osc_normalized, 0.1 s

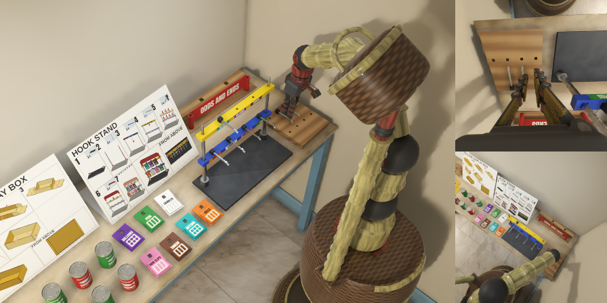R 544 -84 114, 10 3 -99, -23 97 0, 14. Base. Camera -422 840 1481, 52 -35 -78, -54 -84 1

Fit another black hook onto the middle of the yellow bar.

[0.042, -0.039, -0.049, 0.000, 0.000, 0.000, 0.79, 0.000, 0.000, 0.000]
